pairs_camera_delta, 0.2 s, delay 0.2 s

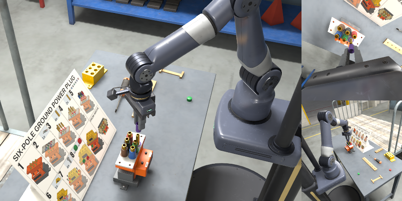R -36 73 1193, -4 73 68, -49 -60 63, 17. Base. Camera 1893, 4 -74 -68

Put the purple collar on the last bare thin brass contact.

position x=-1 y=+8 z=+4 rotation rx=-0.2 ry=+0.0 rz=+0.0 grip=-3 | base forward=+0 left=+0 turn_left=+0.0
